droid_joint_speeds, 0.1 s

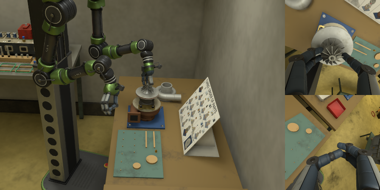R joints 1 -24 142 1 -92 104, 356 -310 279, 19 -62 -76, -46 -74 49, 0, tips 0 15 130, 12 20 144, -12 20 143. L joints -13 -6 121 25 -83 143, 438 87 227, 0 0 -100, 58 -82 0, 48, tips 0 33 146, 12 -31 146, -12 -32 146. Torso joints 784. Base. Camera 813 -1506 1184, -21 82 -53, 96 27 4

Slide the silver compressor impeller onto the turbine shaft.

[0.00, 0.00, 0.00, 0.00, 0.00, 0.00, 1.00, 0.000, 0.000, 0.000, 0.000, 0.000, 0.000, 0.000, 0.000, 0.000, 0.00, -0.01, -0.01, 0.00, 0.02, -0.01, 0.74, 0.000, 0.000, 0.000, 0.000, 0.000, 0.000, 0.000, 0.000, 0.000, 0.000, 0.000, 0.000, 0.00]
